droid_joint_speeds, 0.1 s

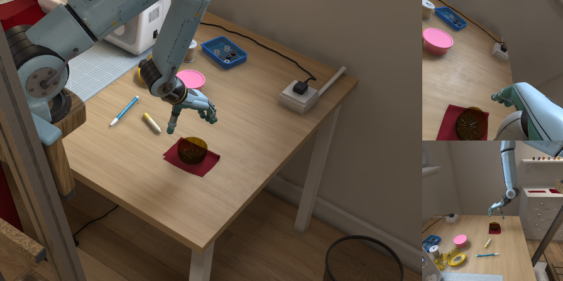R joints 23 60 11 134 11 -52 -12, 629 -151 139, 0 -1 -100, 95 -31 0, 96, tips 15 -11 123, 21 100 126, 4 104 126, -13 104 122, -28 101 104. Torso joints 825. Camera -563 -926 1378, 64 37 -67, 57 -82 8

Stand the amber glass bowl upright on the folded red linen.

[0.07, -0.24, 0.11, 0.21, 0.09, 0.03, -0.07, 0.00, 0.001, 0.018, 0.004, 0.000, 0.000, 0.000, 0.000, 0.000, 0.000, 0.000, 0.000, 0.000, 0.000, 0.000, 0.000, -0.015]
